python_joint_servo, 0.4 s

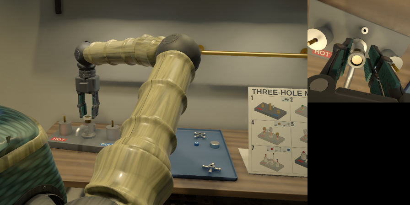R joints 113 1 71 71 118 82 53, 792 218 126, 0 0 -100, 19 -98 0, 35. Torso joints 493. Base. Camera -203 -393 536, 90 31 -30, 33 -94 2
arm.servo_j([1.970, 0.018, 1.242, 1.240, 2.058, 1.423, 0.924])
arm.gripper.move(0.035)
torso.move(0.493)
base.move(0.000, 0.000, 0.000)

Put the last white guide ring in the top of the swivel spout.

arm.servo_j([1.965, 0.020, 1.238, 1.243, 2.054, 1.416, 0.925])
arm.gripper.move(0.025)
